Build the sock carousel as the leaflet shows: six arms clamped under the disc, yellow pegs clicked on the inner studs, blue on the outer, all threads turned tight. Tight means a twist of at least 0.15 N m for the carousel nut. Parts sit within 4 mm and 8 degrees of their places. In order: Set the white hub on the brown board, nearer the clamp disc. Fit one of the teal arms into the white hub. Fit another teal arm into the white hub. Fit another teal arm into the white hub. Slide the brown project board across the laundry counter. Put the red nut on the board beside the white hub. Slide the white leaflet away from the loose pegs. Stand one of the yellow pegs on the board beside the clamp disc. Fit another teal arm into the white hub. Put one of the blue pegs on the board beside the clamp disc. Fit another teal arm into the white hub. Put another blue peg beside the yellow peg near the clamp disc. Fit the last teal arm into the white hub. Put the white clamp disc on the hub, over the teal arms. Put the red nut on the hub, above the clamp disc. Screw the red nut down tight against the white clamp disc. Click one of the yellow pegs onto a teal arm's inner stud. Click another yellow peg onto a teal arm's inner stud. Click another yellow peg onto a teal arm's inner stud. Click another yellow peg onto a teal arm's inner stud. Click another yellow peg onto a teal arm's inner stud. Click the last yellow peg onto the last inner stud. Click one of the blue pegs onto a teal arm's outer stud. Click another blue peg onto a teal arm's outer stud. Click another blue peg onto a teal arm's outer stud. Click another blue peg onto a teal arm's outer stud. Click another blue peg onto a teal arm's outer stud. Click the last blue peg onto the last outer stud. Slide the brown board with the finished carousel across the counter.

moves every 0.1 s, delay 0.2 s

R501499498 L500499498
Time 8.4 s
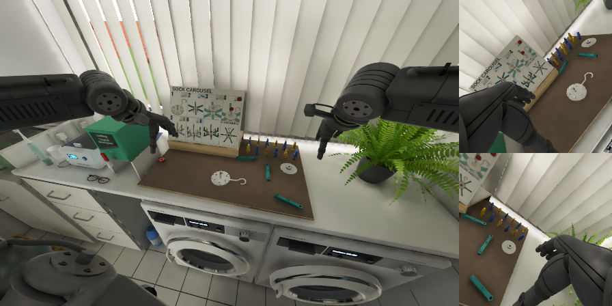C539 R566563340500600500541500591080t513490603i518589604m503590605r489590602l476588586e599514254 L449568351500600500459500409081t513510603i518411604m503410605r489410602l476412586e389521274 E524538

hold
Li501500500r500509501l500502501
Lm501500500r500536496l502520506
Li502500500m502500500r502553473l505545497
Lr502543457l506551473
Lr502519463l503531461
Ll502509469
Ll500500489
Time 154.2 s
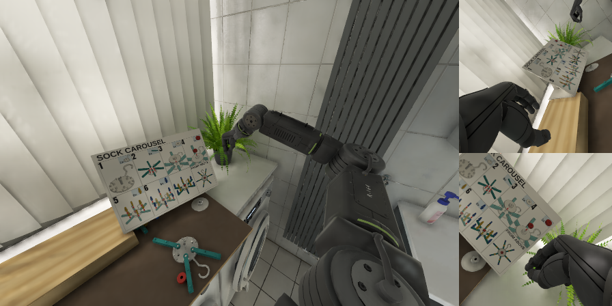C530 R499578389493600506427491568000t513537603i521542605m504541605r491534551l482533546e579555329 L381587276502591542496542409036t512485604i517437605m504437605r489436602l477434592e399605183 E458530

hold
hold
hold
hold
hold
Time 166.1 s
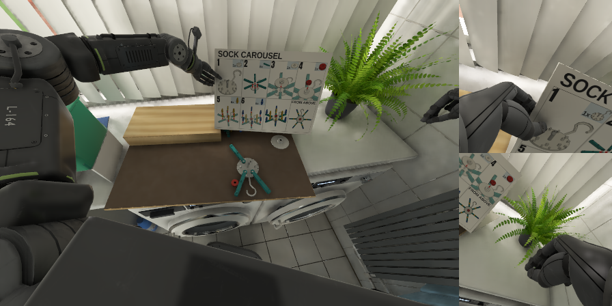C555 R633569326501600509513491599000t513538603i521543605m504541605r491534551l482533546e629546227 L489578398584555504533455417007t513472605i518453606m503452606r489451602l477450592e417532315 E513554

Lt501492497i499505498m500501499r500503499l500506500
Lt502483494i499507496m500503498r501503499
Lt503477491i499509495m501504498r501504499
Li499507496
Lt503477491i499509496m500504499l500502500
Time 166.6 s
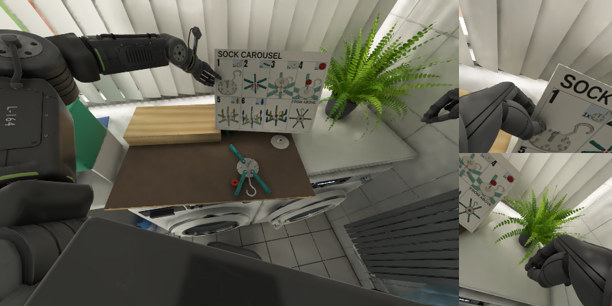C555 R633569326501600509513491599000t513538603i521543605m504541605r491534551l482533546e629546227 L489579398584555504533455417002t512472604i517458605m503457604r490454602l477458592e417532315 E513554

L499499499500500501500
hold
hold
hold
L494500499
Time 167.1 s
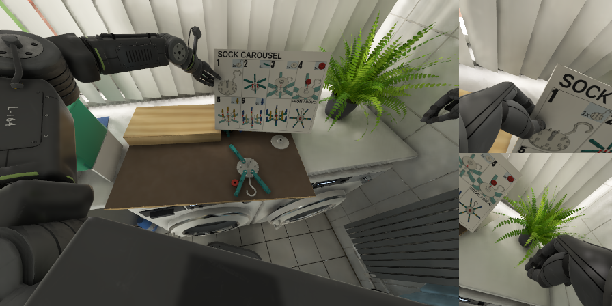C555 R633569326501600509513491599000t513538603i521543605m504541605r491534551l482533546e629546227 L489578397583555503533455417000t512470604i516459605m503457605r490454603l477460592e417533315 E513554

L489500499t504479491m501505497r500504498
L484500498500499500500
L482500497
L478499496500498500500
L473499496e485500491
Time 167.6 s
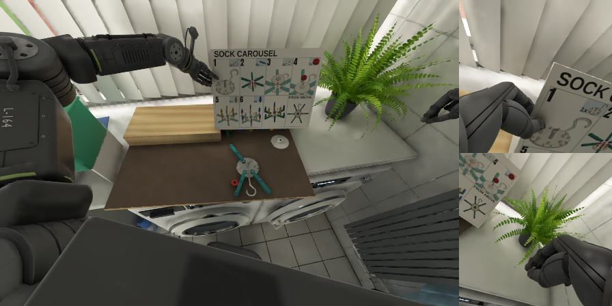C555 R632569326501600509513491599000t513538603i521543605m504541605r491534551l482533546e629546227 L486579397583555503533455417000t513469604i516459605m504457605r489455602l477460592e415533314 E513554

L469499495500498500500e483500490
L467499495500498500500
L467500495500498500500
L467500495t502481493m500506497
L468500495500498500500
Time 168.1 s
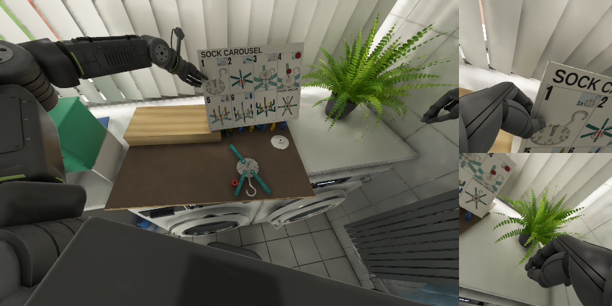C555 R632569326501600509513491599000t513538603i521543605m504541605r491534551l482533546e629546227 L475579396583555506535455418000t513469604i516458605m504457604r489456602l477460592e408533310 E513554

L467499495
L468499495500498500500
L468499495
L468499495500498500500
Ri499497499 L468499495
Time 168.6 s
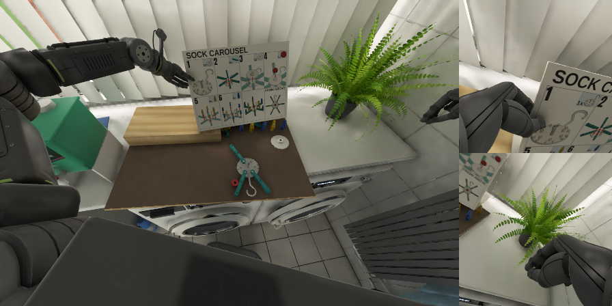C555 R633569326501600509513491599000t513538603i521543605m504541605r491534551l482533546e630546227 L462579395583555508537455419000t513469604i516458605m503457605r489456602l477460592e401536305 E513554

L468499495e489501489
L468499495500498500500t501481492m501506496r500502499e489502489
L468499495
L468499495500498500500
L468499495
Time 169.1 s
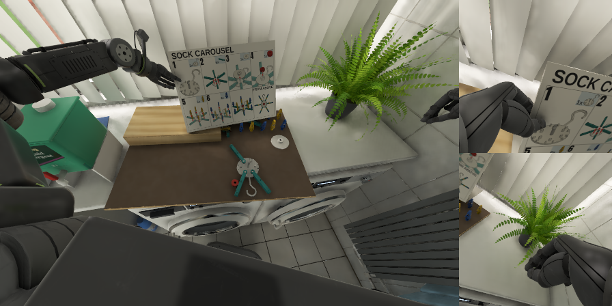C555 R633568326501600509513491599000t513538603i521542605m504541605r491534551l482533546e630546227 L450578393583555510539455420000t513468604i516458605m504457604r489456602l477460592e395537300 E513554

L468499495500498500500
Rt500501499 L467500496
L468500495500498501500
L468499495
L468499495500498500500
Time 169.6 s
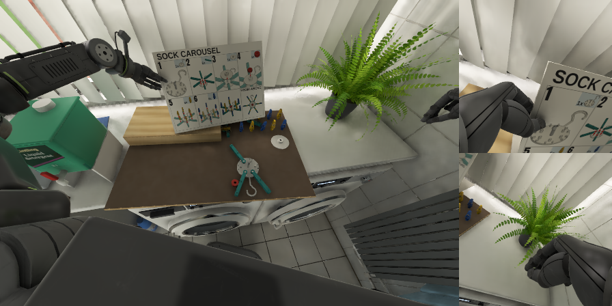C555 R633568326501600509513491599000t513537603i521542605m504541605r491534551l482533546e630546227 L437579392583555512541455420000t513468604i516458605m504457604r489456602l477460592e390540295 E513554

L468499495500498500500
L469499495500498500500t501482492m500507496
L468499495
L469499495500498500500
L468499495
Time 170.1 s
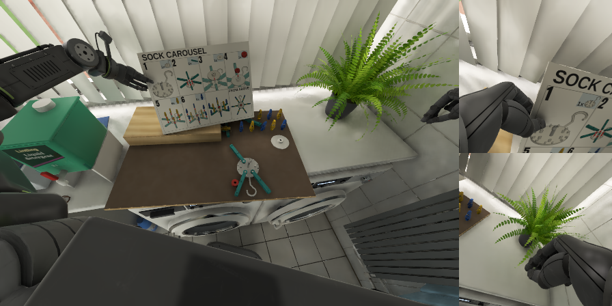C555 R633568326501600509513491599000t513537603i521542605m504541605r491534551l482533546e630546227 L424579391582555514543455421000t513468604i516458605m504457604r489455602l477460592e387542291 E513554

L469499495500498500500
L468499496
L468499496e500497499
L469499497e501497502
L469498498e502499503
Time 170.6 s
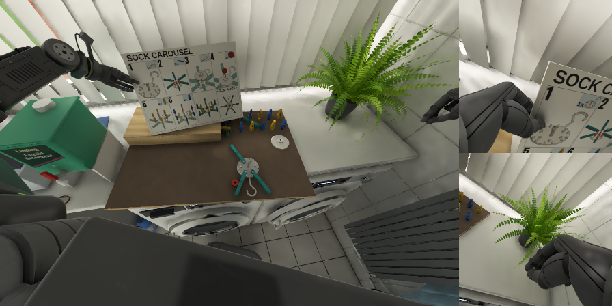C555 R633568326501600509513491599000t513537603i521542605m504541605r491534551l482533546e630546227 L411578389582555516544455422000t513468604i516458605m504457604r489455602l477460592e385544288 E513554

L469499498
L469499498
L469499498
L470499498
L474499498
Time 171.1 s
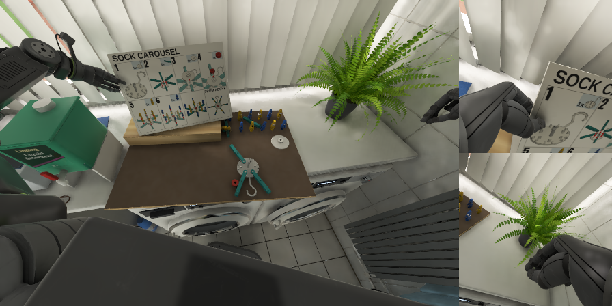C555 R633568326501600509513491599000t513537603i521542605m504541605r491534551l482533546e630546227 L398579389582555515544455422000t513468604i516458605m504457604r489455602l477460592e385544288 E513554

L479499498
L483499498t500482492m500508495r501502499
L485499498
L490499498
Lt501482493m501507496
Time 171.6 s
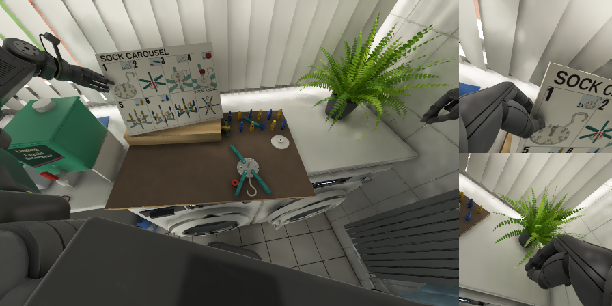C555 R633568326501600509513491599000t513537603i521542605m504541605r491534551l482533546e630546227 L388579389582555516544455422000t512469604i516458605m503457604r489455602l477460592e387545291 E513554

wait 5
L500498498
hold
hold
R485509507500497503500t501500500i499500500m500501500 Lt501491497i501505498m501504498r500501500
R469518517499494507500t500492501i500506501m500507501r500500502l500500501 Lt500500499i500501500m500501500r500501500
R452528527499491510500t500484501i501513501m501514501l500500502 Lt500501500i500499500m500499500r500499500l500499500
